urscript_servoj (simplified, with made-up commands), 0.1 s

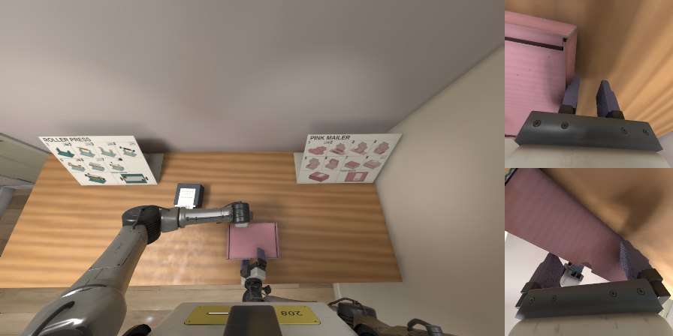R joints -12 16 -83 93 -63 -77 50, 117 -3 60, 77 1 -64, -48 66 -58, 94. L joints 35 22 -95 96 34 -74 -5, 290 46 57, 0 0 -100, 100 2 0, 30. Torso joints 685. Base. Head 0 69. Camera 216 0 908, 36 0 -93, 0 -100 0
right: servoj([-0.2151, 0.2872, -1.4442, 1.6223, -1.0911, -1.3439, 0.8735])
right: rq_move(0)
left: servoj([0.6069, 0.3879, -1.6547, 1.6675, 0.5995, -1.2857, -0.0822])
left: rq_move(174)
set_torso([0.685])
set_base([0.000, 0.000, 0.0000])
set_head([-0.0017, 1.1983])

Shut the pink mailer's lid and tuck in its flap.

right: servoj([-0.2172, 0.2891, -1.4438, 1.6266, -1.0845, -1.3408, 0.8741])
left: servoj([0.6075, 0.3902, -1.6547, 1.6711, 0.6000, -1.2868, -0.0821])
set_base([0.000, 0.000, 0.0002])
